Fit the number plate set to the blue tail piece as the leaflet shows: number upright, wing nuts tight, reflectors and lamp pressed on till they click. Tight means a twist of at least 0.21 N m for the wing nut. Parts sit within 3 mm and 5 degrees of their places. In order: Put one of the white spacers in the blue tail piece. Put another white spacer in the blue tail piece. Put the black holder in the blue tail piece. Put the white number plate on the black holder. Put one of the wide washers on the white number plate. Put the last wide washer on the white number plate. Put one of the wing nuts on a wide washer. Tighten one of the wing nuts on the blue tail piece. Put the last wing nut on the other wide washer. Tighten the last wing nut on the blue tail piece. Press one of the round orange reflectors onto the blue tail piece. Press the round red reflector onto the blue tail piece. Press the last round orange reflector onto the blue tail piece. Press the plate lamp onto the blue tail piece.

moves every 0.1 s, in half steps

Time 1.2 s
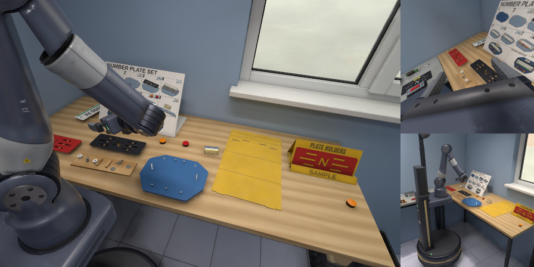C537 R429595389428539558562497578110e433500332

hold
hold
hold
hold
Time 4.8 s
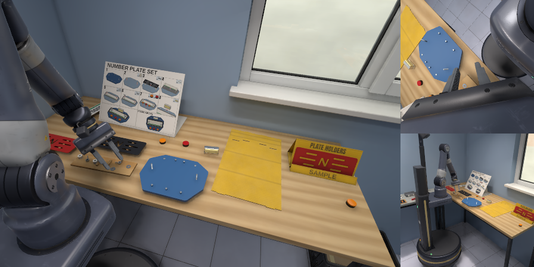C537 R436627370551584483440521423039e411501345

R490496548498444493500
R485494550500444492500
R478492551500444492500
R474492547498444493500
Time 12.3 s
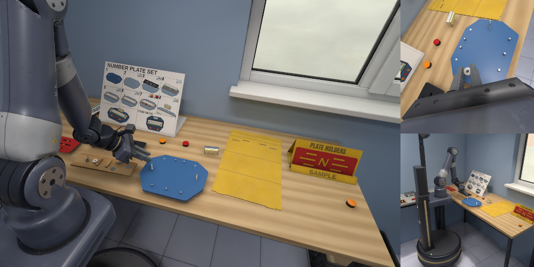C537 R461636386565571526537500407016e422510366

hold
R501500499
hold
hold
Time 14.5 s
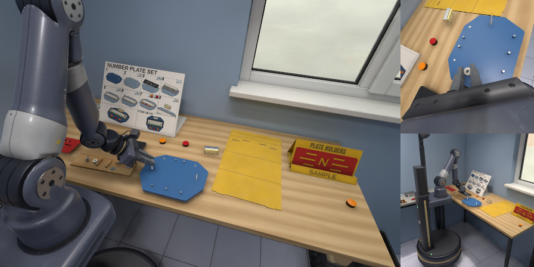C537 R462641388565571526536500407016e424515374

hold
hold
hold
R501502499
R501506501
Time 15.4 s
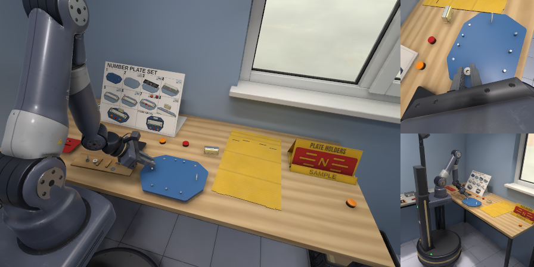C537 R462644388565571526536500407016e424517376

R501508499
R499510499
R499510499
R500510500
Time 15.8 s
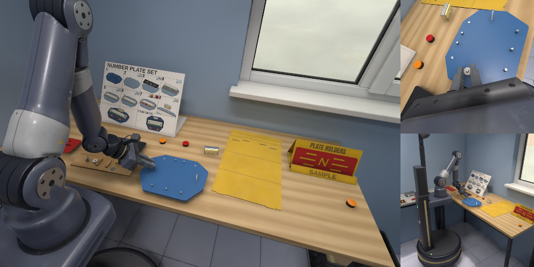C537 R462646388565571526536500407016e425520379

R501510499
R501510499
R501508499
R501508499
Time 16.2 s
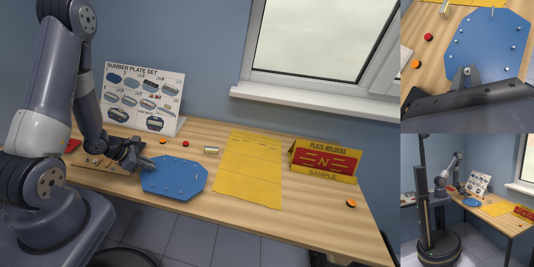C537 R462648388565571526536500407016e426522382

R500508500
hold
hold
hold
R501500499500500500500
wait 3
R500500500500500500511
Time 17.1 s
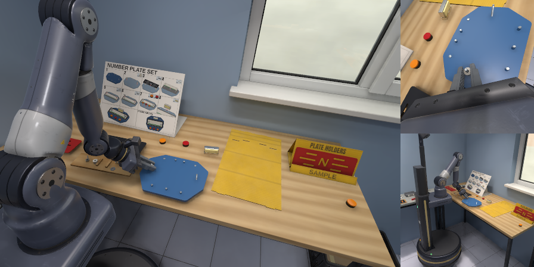C537 R462649388566571526536500407016e426523383

hold
hold
hold
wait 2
R500478497
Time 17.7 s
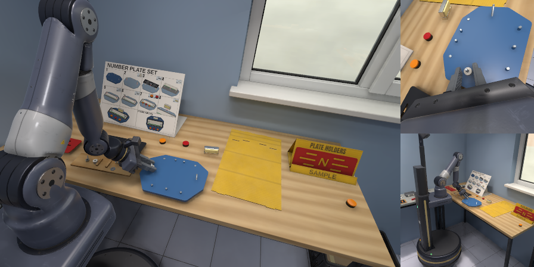C537 R462649388566571525536500407027e426523383

R497454497
R489438500
R473436502500502500500
R438452507501506499500
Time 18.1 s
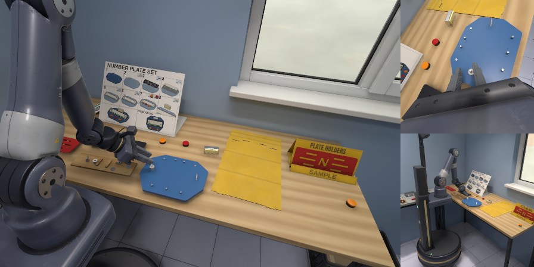C537 R459637388566571525535500406027e420511368

R404472510503508497500
R388484512501510496500
R387492510501510496500
R387500510500510497500
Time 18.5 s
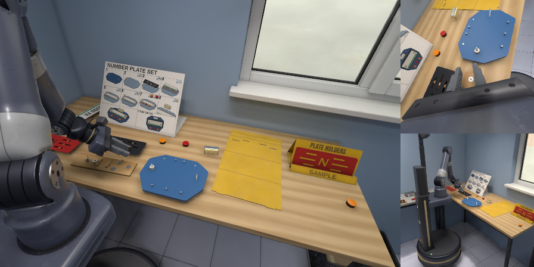C537 R436632391570568522529501404027e400509364

R388508512500510497500
R391520512501510496500
R400530512500510494500
R417534509500508497500
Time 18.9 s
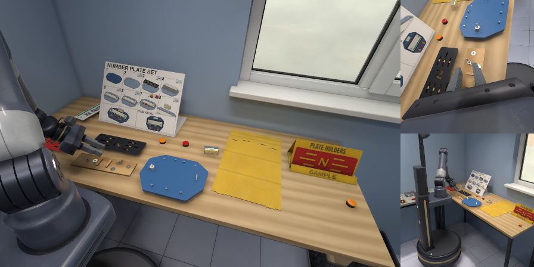C537 R412636394574565517522500403027e382516366

R432534507501506499500
R448530505501504499500
R462524505
R480514503500502500500
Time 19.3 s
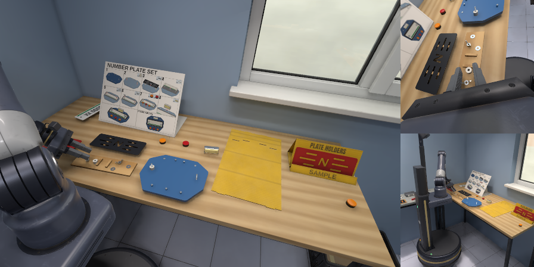C537 R400642395575564515519500402027e371523369

hold
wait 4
R503500500
hold
hold
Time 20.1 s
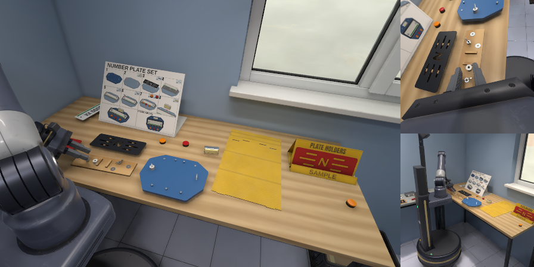C537 R399643395575564514519500402027e370524369

hold
R503498500499508507500
R503498500497518517500
R506500500498526523500
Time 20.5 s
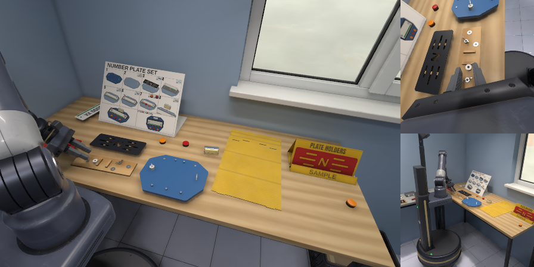C537 R399643395571570507509500400027e374522370

R506500500499532527500
R506500500502536532500
R506498500503542537500
R506498500505544535500
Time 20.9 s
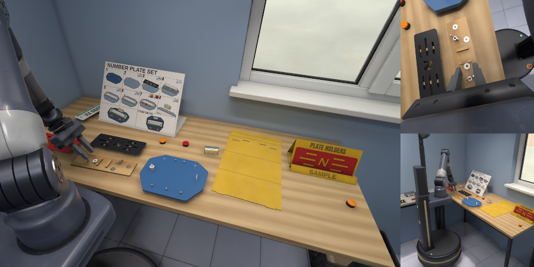C537 R400643395551586490480500402027e386517370

R504498501508546532500
R504498499512546531500
R504498499513548529500
R506500497516550527500
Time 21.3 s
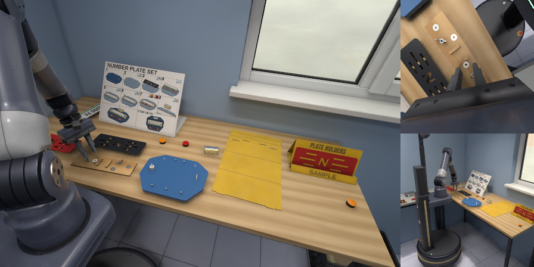C537 R401643395525596484446500416027e397512368

R506500500517550522500
R506498500517550519500
R504498499517552517500
R504500499516554512500
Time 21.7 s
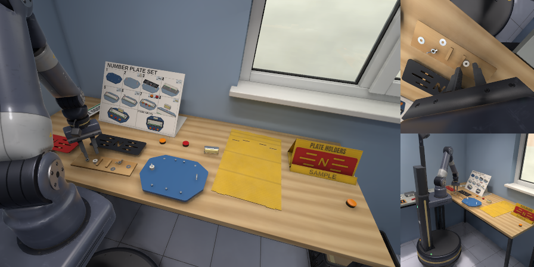C537 R401643395506599491417500444027e404509364

R504500499513554510500
R504500499511554505500
R504498499510556504500
R504498499507556501500
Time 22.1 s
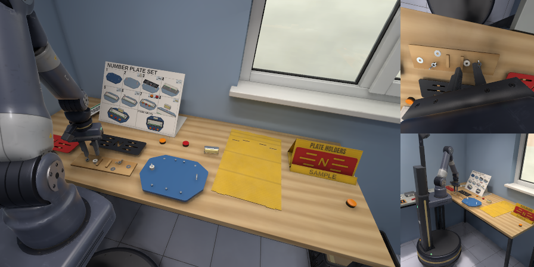C537 R402643395500600499401500483027e407508362

R506500500503556500500
R504500499499556501500
R504500499496556501500
R504500499494558503500
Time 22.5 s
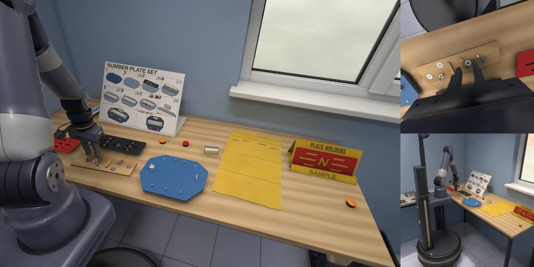C537 R403643395499600497403500526027e408508362

R504500499492556503500
R506498500489556506500
R506498500487556507500
R504500499487554510500
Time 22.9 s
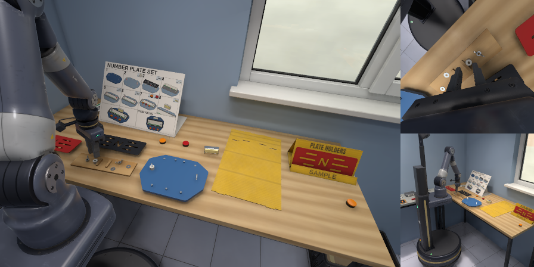C537 R404643396492599491424500565027e410509364

R504500499487554513500
R504500499489554514500
R506500500490552516500
R506500500492552517500
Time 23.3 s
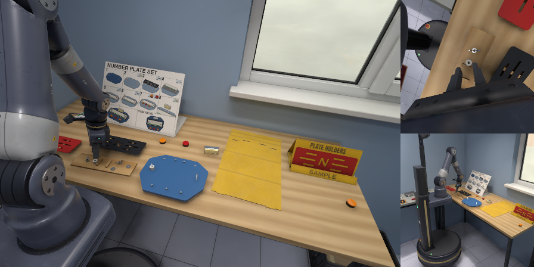C537 R405643396477597489456500590027e415510367

R504500499492552520500
R506498497495552520500
R507498498496552518500
R506500500497546517500
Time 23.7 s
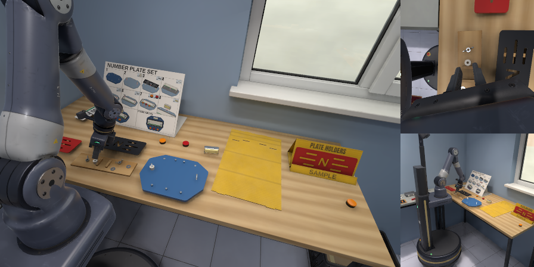C537 R406643395460592498494500600027e422511367

R504500499500538514500
R504500499502530510500
R504498499502522507500
R501500499501512504500
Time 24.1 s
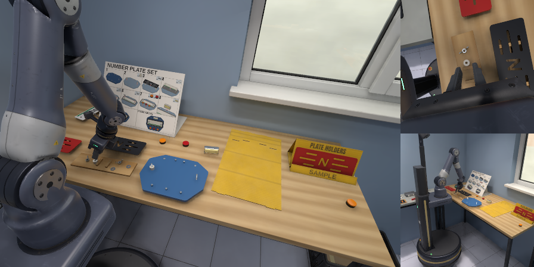C537 R406643395454588507515500599027e426511367

hold
hold
R501498499500500500500
R499500499
R486510500
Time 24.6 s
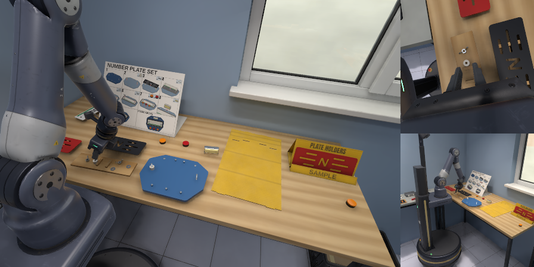C537 R406644395454588508516500599027e426511367

R475520500
R475524500
R480522500499500501500
R487522499
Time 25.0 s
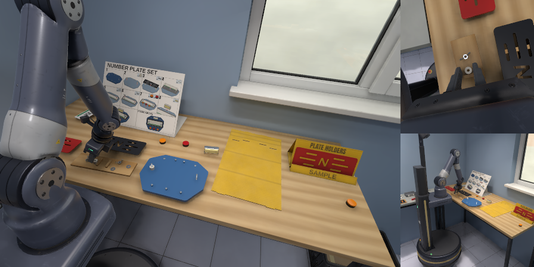C537 R401649396453588507516501599027e424514372

R493520499
R497516500
R500512500
R501506499
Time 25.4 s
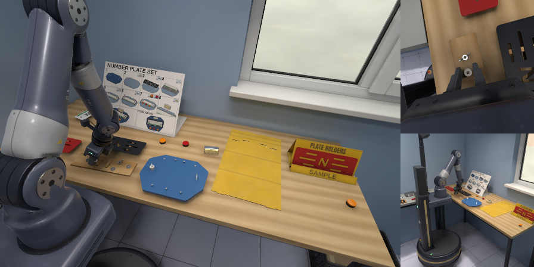C537 R400653396453588507516501599027e424517377

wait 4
R499500499
hold
hold
hold
R500498497500500500473
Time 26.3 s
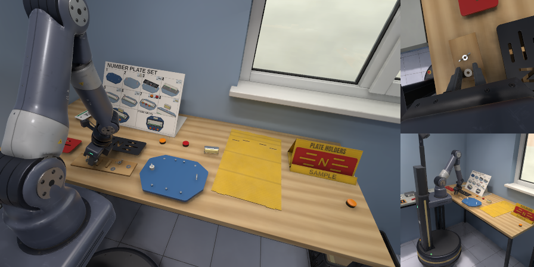C537 R400653396453588507516501599027e424518377

hold
hold
hold
hold
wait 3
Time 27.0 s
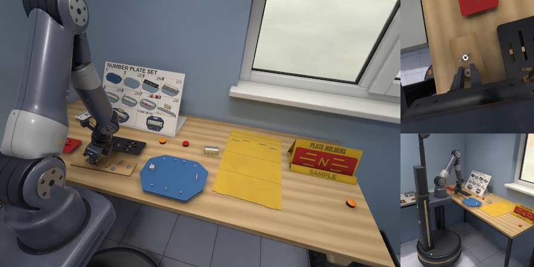C537 R400653396453588507516501599016e424518377

R500476500501498501500
R504452499503492500500
R528446494503478497500
R552454489504464496500
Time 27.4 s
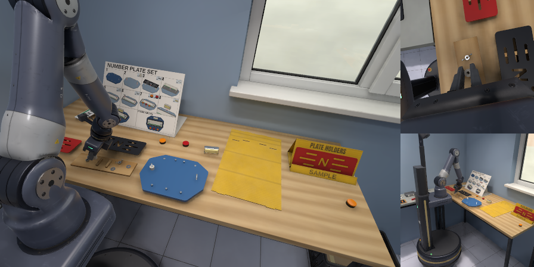C537 R402645395453588505508499600016e424512369

R569462486507454493500
R573468485507448490500
R572476486505444486500
R568480488504444484500
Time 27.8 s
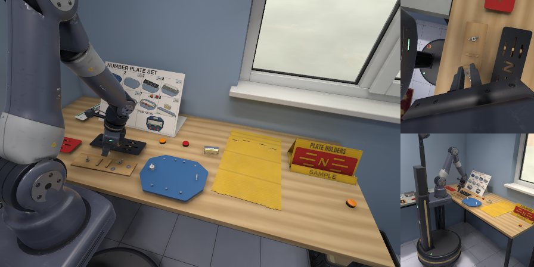C537 R417637392460591493470495595016e428508361

R565484488503446483500
R562488488500446483500
R559490488497444483500
R558492489495444482500
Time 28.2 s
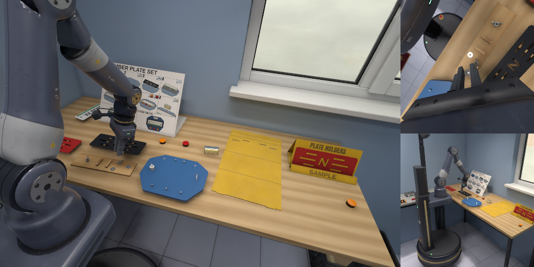C537 R431634390477595480433500575016e428507359

R555494489494446483500
R555494489490446485500
R555496489488448486500
R555498489487448487500
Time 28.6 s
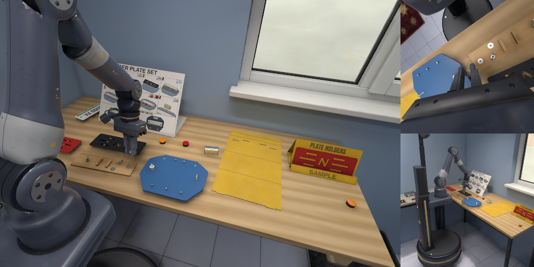C537 R444633388499595468410513541016e428508361

R556498488484446490500
R556500488483446492500
R556500488483446495500
R556500491483446497500
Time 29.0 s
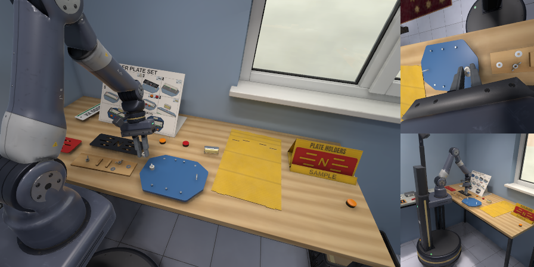C537 R456633385519590461402520499016e429510364

R558502489483446500500
R559504488484446502500
R559504488486446506500
R559504488486446506500
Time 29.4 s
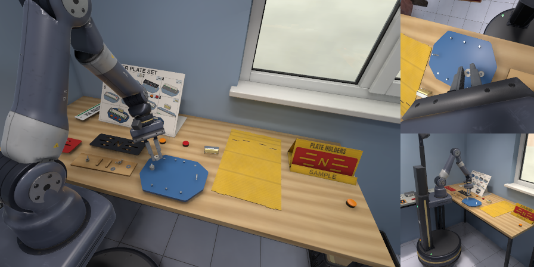C537 R469634383533586461411515457016e432511365

R563506486487446507500
R566508486490444510500
R570510485493446510500
R573512485493448510500
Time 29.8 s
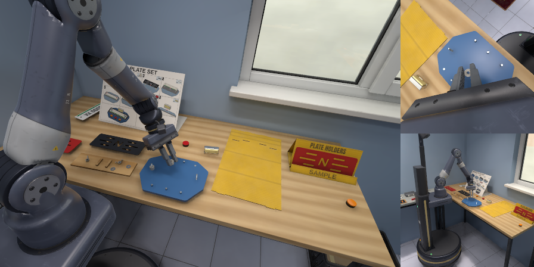C537 R484636380541586470435505424016e438512362

R569512486496454510500
R562510488499460507500
R556510488500468503500
R546508489501476501500
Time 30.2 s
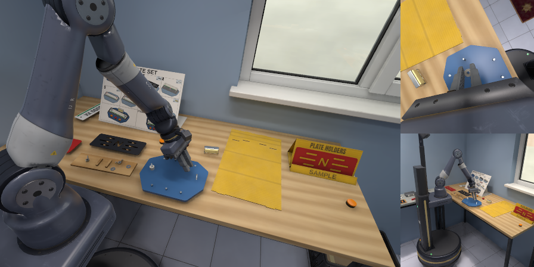C537 R498639378543588482461500408016e446512358

R527504495500486500500
hold
hold
R499498499
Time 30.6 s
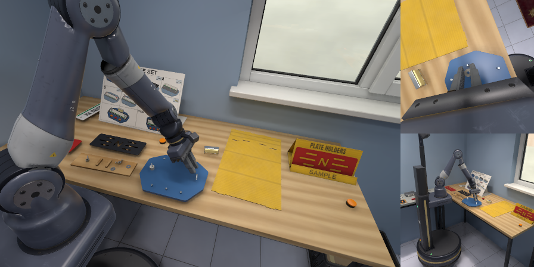C537 R501640377544588484467500405016e448513358

R501500499
R508502494
R515502493
R518504493
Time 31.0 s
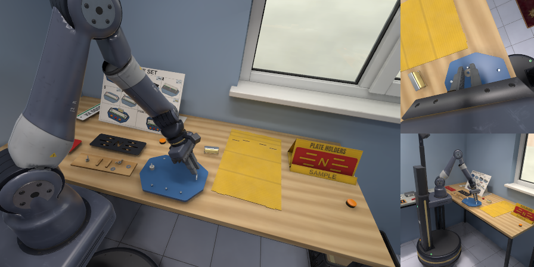C537 R503640376544588484467500405016e449513357

R515504495
R510506498
R504506499
R503504497
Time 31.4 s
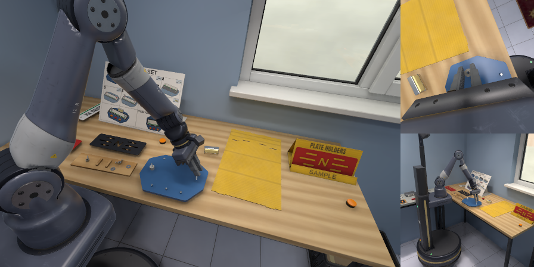C537 R505641376544588484467500406016e451515358

R500502497
hold
hold
hold
R500502500
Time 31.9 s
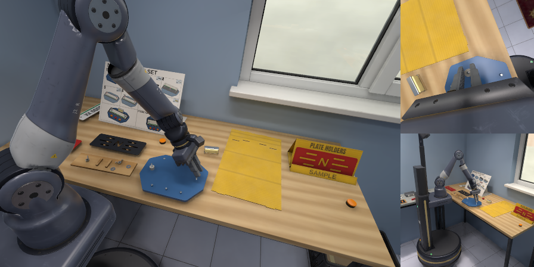C537 R506642376544588484467500406016e452515358

R499508501
R499510501
R500508500
R499508499
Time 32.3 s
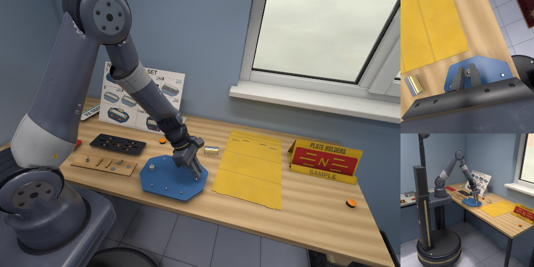C537 R506644376544588484467500406016e453516359

R499510499
R499510499
R500510500
R500508500
